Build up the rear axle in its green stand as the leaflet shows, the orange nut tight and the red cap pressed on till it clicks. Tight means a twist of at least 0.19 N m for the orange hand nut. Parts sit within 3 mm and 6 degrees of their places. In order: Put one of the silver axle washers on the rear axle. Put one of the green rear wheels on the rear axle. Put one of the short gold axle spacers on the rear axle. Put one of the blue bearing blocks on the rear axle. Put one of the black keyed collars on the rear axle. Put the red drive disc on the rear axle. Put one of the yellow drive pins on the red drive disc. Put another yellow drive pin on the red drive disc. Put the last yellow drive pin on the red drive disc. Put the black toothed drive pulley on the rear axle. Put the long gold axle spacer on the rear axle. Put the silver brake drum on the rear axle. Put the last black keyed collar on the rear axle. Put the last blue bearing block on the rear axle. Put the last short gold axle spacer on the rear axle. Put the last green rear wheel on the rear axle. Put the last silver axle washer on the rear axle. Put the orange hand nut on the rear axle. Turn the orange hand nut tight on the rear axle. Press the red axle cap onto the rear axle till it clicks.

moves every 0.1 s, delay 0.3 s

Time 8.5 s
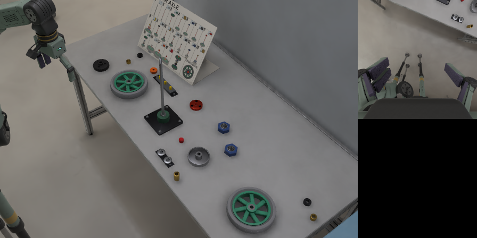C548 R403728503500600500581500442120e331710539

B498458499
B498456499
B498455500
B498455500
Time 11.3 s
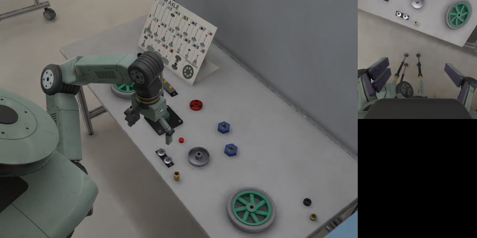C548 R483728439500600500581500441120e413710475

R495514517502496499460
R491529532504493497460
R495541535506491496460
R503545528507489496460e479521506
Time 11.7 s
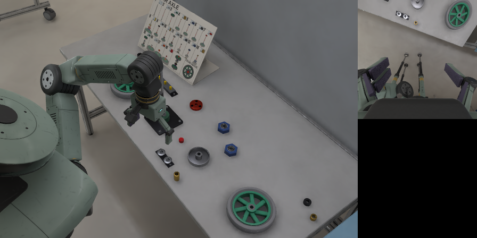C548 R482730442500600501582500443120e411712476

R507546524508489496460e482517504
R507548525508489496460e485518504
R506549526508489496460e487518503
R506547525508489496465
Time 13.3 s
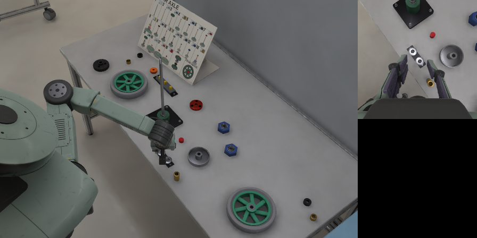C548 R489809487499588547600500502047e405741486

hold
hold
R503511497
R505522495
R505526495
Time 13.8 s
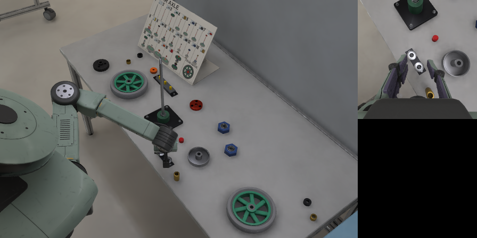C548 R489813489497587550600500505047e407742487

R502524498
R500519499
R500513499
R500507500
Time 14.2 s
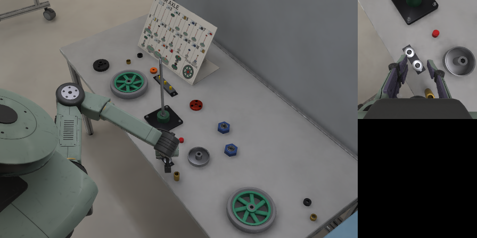C548 R491822488497587550600500505047e411747489

R500504500
hold
hold
R500500500500500500476
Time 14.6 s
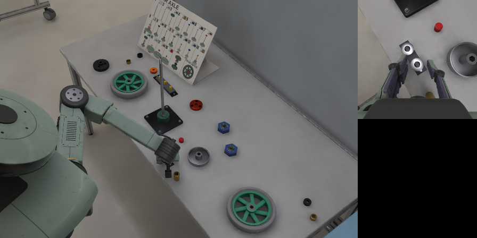C548 R491827488497587550600500505047e412749489

hold
hold
hold
hold
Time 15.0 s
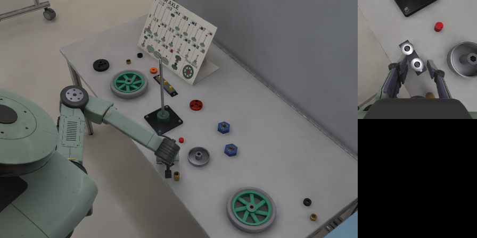C548 R491827488497587550600500505043e412749489

hold
hold
hold
R500497500
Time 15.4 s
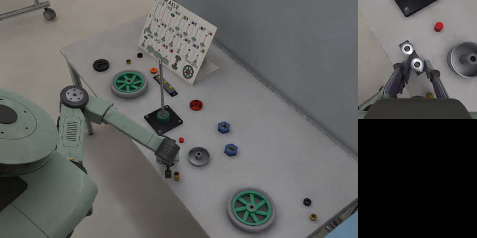C548 R491827488497587550600500505033e412749489

R500487501e497496499
R500475503e493490498
R499464507500501500500
R498457512500502500500
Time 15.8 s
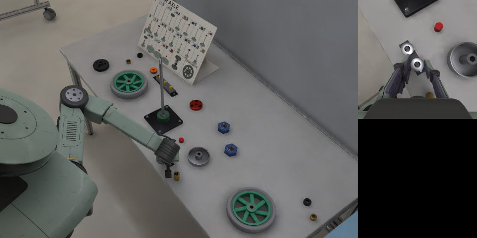C548 R491825488497587550600500505032e412748489

R498454515500502500500
R498451518500502500500
R498452519e486481492
R498452521500502500500
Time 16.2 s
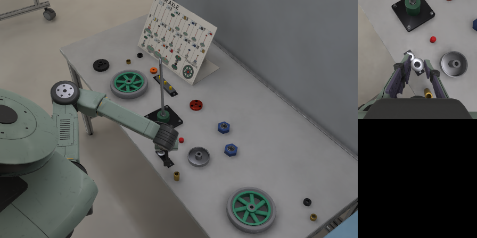C548 R491810491498587550600500503032e407742487

R498453523
R498455524501502500500
R498455526501502500500
R497456528500502500500
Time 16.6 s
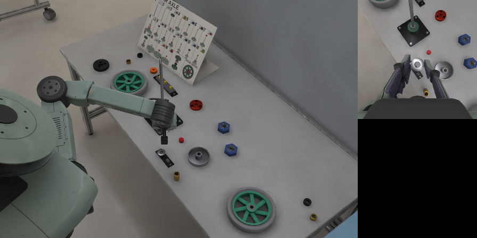C548 R490786501500587549600500500032e400731482

R497457529500502500500
R497458531501502500500
R497459533501502500500e502492497
R496460534501502500500
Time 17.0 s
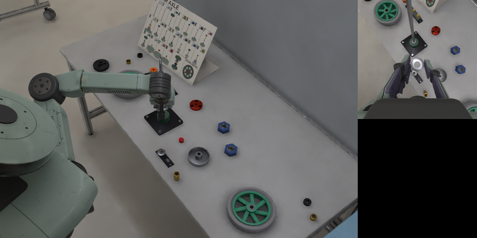C548 R488770511502587549600500497032e398726480

R496462534501502500500
R497462535501502500500
R497463535501502500500
R497466533501502500500
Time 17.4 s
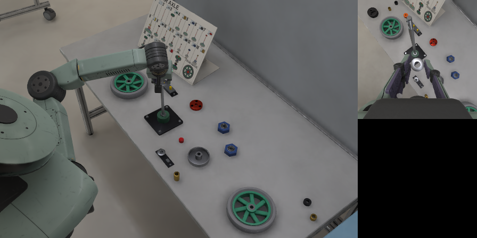C548 R486750527503587549600500494032e399720478

R497477527501502500500
R498488521
R499496511
hold
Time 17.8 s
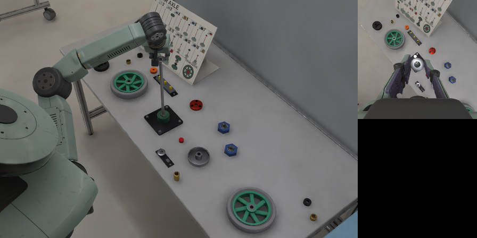C548 R485736541505587549600500490032e405716478

R500500500
hold
R500502500
R499508500
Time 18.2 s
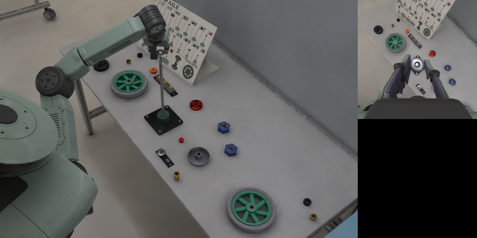C548 R485735544505587550600500490032e406716478

R499515501
R499518501
R500518500
R500522499
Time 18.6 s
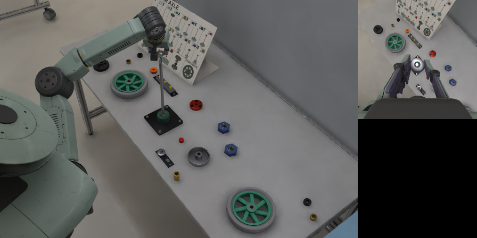C548 R485738544505587550600500490032e405718478

R500527500
R500534500
R500538500e491520506
R500545500
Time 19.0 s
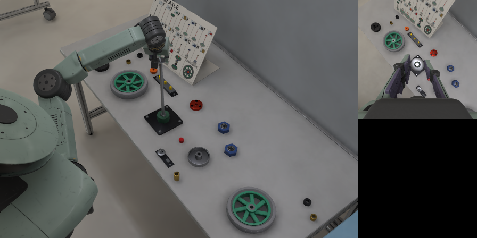C548 R485746544505587550600500490032e403720479

R500550500
R500552499
R500551499
R500553500
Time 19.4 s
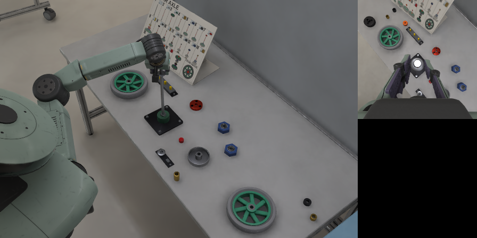C548 R485767544505587550600500490032e399731482

R500551500e496527505
R500553500
R500551500
R500551499
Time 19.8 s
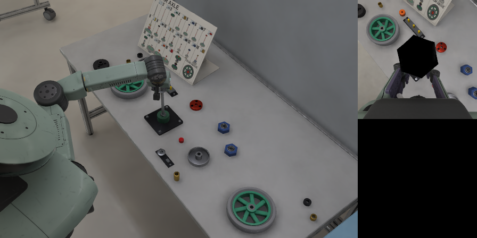C548 R484787544505587550600500490032e397738483

R500547499
R500537500
R500525500
R500513500
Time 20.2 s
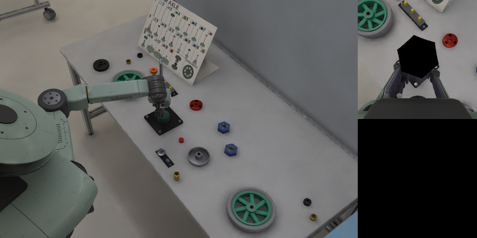C548 R485809544505587549600500490032e396750485

hold
hold
R500500500
R500500500500500500512
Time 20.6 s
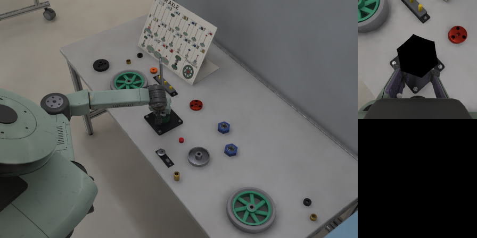C548 R485818544505587550600500490032e396755486

hold
hold
hold
R499498498
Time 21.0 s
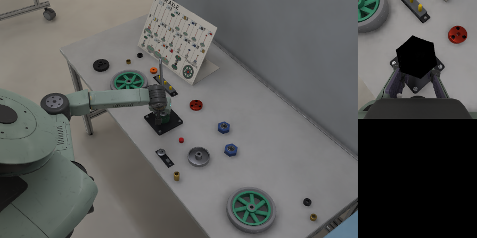C548 R485818544505587550600500490040e396755486

R499490490e494499498
R498481480500500500495e493492497
R500480466e491487496
R504483456499501500500e494489497
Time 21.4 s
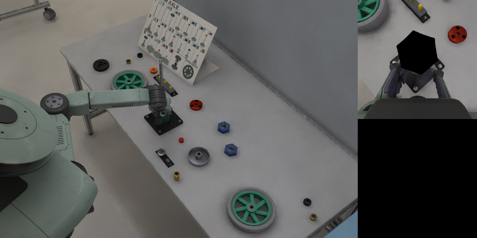C548 R484816542505587550600500490045e395755485

R514489453498502501500
R523496455496503501500
R530500456495503501500
R533500455495503501500
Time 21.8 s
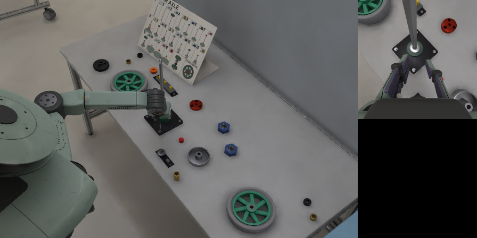C548 R486809527506587549599500489040e393751484

R533500455495504501500e534501508
R531500457495504501500e533504507
R531501457495504501500
R532500456496504500500
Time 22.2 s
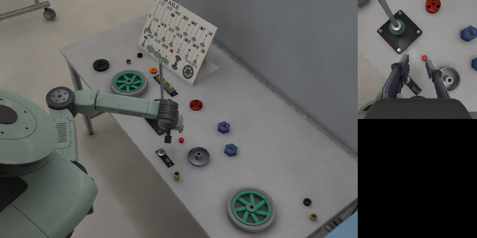C548 R500809506507590543599500483040e406749488

R532500456496503501500
R533500456495503501500
R532501458495504501500e540503499
R532501456495504501500e542507497
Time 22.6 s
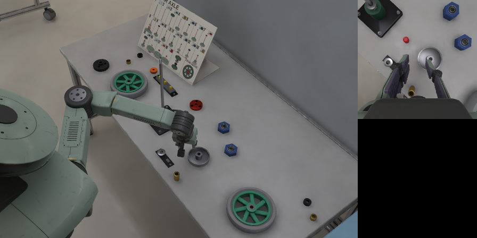C548 R512809490508592537598500479040e418750490

R531500457496503501500
R532500457496504501500
R531500457496504501500
R531500458496503501500
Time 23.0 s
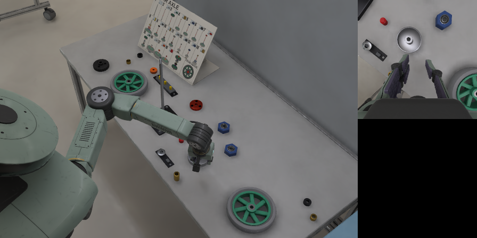C548 R526809471508595530597500474040e436751489

R532500456495503501500
R530500459496504501500
R524500466497503500500e531506485
R518500476498502500500
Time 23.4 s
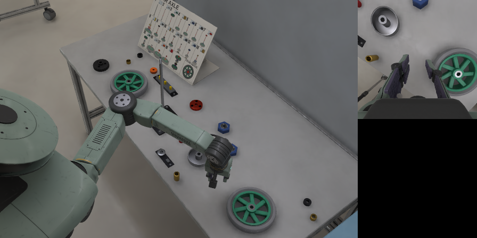C548 R540809452507597524595501469040e456751484

R510500487
R503500495499501499500
hold
hold
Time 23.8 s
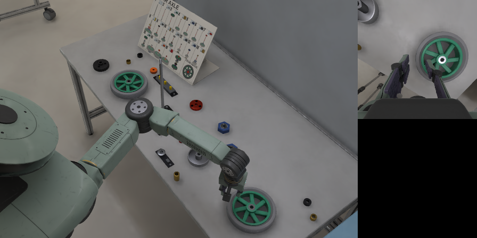C548 R550809439507598520594501465040e470752478

R501513501
R501525501
R501530501
R501529501
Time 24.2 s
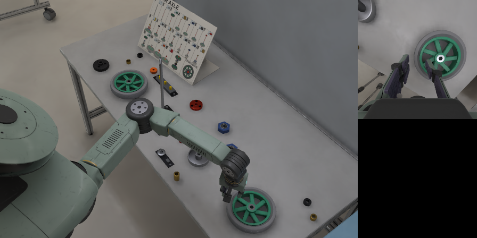C548 R550810439508598519594499465040e471753478

R501525501
R501520501500499500500
R500512501
R500505500500500500500
